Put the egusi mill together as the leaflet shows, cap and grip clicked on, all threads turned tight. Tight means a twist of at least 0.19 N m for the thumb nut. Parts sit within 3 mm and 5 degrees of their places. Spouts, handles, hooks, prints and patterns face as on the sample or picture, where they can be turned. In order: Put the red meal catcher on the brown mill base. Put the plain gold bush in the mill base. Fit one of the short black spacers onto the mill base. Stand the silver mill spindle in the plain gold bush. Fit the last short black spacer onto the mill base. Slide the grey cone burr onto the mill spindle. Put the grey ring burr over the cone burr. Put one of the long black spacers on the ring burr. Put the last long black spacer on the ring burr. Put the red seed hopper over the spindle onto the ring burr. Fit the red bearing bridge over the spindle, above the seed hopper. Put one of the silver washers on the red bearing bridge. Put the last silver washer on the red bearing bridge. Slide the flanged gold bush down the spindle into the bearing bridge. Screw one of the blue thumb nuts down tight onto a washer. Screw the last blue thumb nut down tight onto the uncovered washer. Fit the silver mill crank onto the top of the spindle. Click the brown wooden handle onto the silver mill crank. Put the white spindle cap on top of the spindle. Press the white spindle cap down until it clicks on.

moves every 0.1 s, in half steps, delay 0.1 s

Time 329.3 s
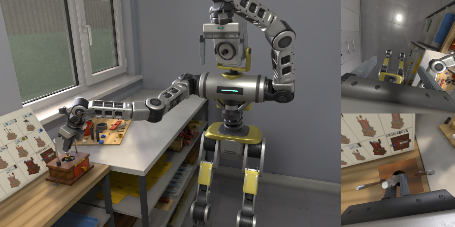C519 R388626508455588517535500594011e481588520 L542535479500600500407500536110e599515506

R500516500
R502510501
hold
hold
R500502500
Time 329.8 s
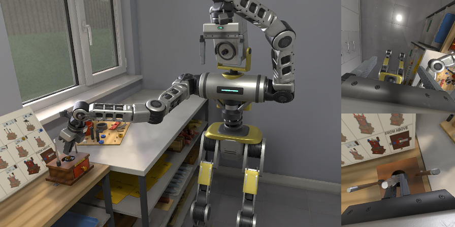C519 R388628509455588517535500594011e482589520 L542535479500600500407500536110e599515506

R500502500501500498510
hold
R500502500
hold
hold
hold
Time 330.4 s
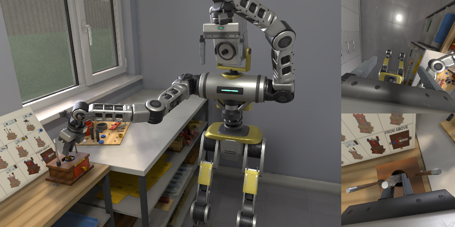C519 R388628508456588517535500594021e481589520 L542535479500600500407500536110e599515506

hold
hold
hold
hold
hold
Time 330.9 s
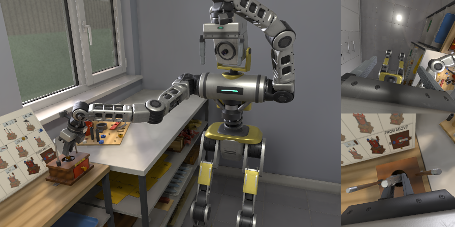C519 R388628508456588517535500594021e481589520 L542535479500600500407500536110e599515506

R500486500
R500470500
R500446500
R500428500
R500416500
